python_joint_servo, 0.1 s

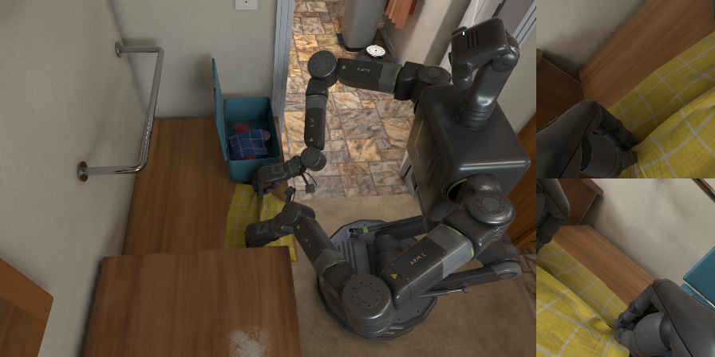R joints 90 27 -118 108 7 -68 110, 545 -57 28, 37 5 -93, 92 12 37, 0, tips 14 37 125, 22 48 125, 3 49 126, -13 47 122, -28 49 110. L joints 86 37 -103 102 37 -63 81, 546 127 16, 0 2 -100, -100 4 0, 0, tips 14 -36 125, 22 -51 125, 3 -49 126, -13 -47 122, -28 -49 109. Torso joints 198. Base. Camera 544 628 1021, -2 -60 -80, -100 -1 3
right.servo_j([1.576, 0.476, -2.065, 1.887, 0.115, -1.187, 1.917])
right.gripper.move(0.000)
right.move_thumb(0.014, 0.037, 0.125)
right.move_index(0.022, 0.048, 0.125)
right.move_middle(0.003, 0.049, 0.126)
right.move_ring(-0.013, 0.047, 0.122)
right.move_little(-0.028, 0.049, 0.110)
left.servo_j([1.500, 0.637, -1.790, 1.781, 0.644, -1.108, 1.414])
left.gripper.move(0.000)
left.move_thumb(0.014, -0.036, 0.125)
left.move_index(0.022, -0.051, 0.125)
left.move_middle(0.003, -0.049, 0.126)
left.move_ring(-0.013, -0.047, 0.122)
left.move_little(-0.028, -0.049, 0.109)
torso.move(0.198)
base.move(0.000, 0.000, 0.000)

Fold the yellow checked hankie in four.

right.servo_j([1.582, 0.476, -2.057, 1.893, 0.129, -1.198, 1.912])
right.move_thumb(0.018, 0.065, 0.113)
right.move_index(0.019, 0.034, 0.118)
right.move_middle(0.005, 0.042, 0.122)
right.move_ring(-0.013, 0.048, 0.122)
left.servo_j([1.504, 0.643, -1.786, 1.789, 0.649, -1.119, 1.417])
left.move_thumb(0.018, -0.067, 0.113)
left.move_index(0.020, -0.036, 0.119)
left.move_middle(0.005, -0.039, 0.121)
left.move_ring(-0.013, -0.048, 0.122)
